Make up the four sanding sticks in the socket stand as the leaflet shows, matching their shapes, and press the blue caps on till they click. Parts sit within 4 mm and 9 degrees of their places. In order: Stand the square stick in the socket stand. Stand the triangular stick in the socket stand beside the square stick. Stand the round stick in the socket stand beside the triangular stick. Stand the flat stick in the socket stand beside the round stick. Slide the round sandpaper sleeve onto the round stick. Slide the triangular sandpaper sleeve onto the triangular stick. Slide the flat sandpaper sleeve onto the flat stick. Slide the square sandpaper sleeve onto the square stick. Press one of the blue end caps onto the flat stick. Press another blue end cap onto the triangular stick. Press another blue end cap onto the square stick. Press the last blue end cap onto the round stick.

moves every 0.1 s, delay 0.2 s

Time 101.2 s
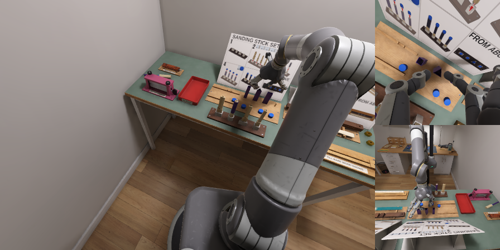C555 R606651422502596529600496507030t500472676i530624657m500526678r470622659e574548315

R500510500
R500513500
R500513500
R500512499
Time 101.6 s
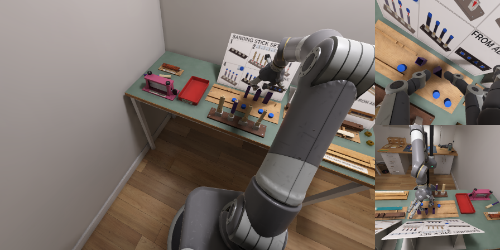C555 R606654422502596529600496507030t500472676i530624657m500526678r470622659e574549316

R500510500
R500505500
hold
hold
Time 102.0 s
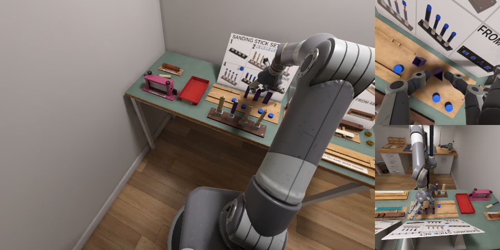C555 R606659422502596529600496507030t500472676i530624657m500526678r470622659e575550317

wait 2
Rt500508500m500492500r500502498
Rt500501500m500498500
Rt500504499i500497503m500494498r500500499
Rt500505500i500501500m500495500r500503497
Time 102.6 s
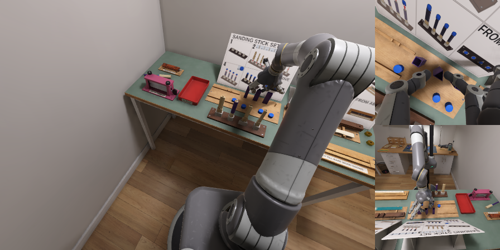C555 R606658422502596529600496507028t500473676i530624657m500524678r470622659e575550317

Rt500504500m500496500
Rt500499500i500501499m500500501
Rt500502499i500497503m500495498r500503497
Rt500505498i500493506m500491496r500498501
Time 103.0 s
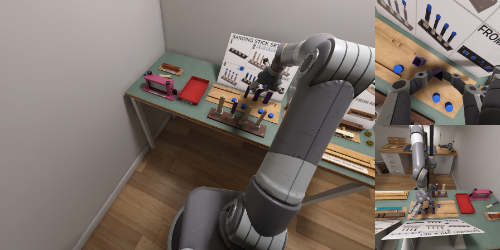C555 R606658422502596529600496507020t500477676i530625657m500520678r470620661e575550317

Rt500507498i500493506m500490496r500494505
Rt500508497i500492506m500490496r500494505
R500496500i500492506m500490497r500495504
R500489500i500492506r500496503
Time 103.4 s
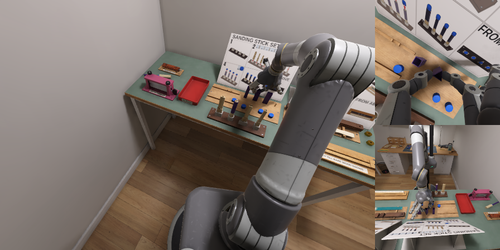C555 R606658422502596529600496507018t500477676i530619662m500519677r470615665e575550317

R500480500t500507498i500492505r500496503
R499471500i500492505
R496466496i500492505
R491465489i500492505
